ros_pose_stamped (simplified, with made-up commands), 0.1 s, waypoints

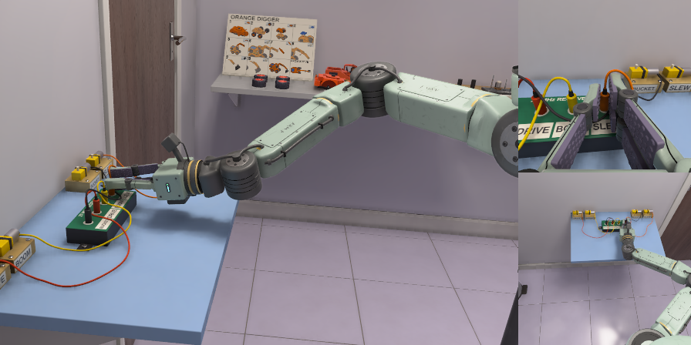R 940 -82 60, 98 -11 -18, -11 -99 4, 10. Camera 620 813 459, 5 -93 -37, -100 -8 6
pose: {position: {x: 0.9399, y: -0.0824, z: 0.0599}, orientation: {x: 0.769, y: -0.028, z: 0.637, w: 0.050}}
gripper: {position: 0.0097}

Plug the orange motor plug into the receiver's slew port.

pose: {position: {x: 0.9399, y: -0.0821, z: 0.0475}, orientation: {x: 0.779, y: 0.007, z: 0.627, w: 0.023}}
gripper: {position: 0.0000}
